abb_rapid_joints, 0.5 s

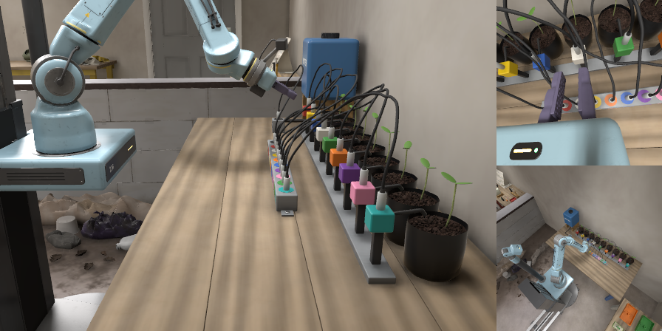R joints -27 34 -37 125 -11 -43 -136, 632 -12 187, 86 -1 -52, -1 -100 1, 19. Torso joints 494. Base. Camera 529 -1087 359, 0 95 -31, 100 0 -1
MoveAbsJ [-27.3,34.3,-37.1,125.0,-11.5,-43.1,-135.7], vmax, fine, tool0;
g_MoveTo 19.2;
Set_torso [493.6];
Set_base [0.0,0.0,0.0];

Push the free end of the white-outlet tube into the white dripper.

MoveAbsJ [-25.3,12.0,-30.4,128.9,-40.5,-12.5,-132.1], vmax, fine, tool0;
g_MoveTo 72.0;
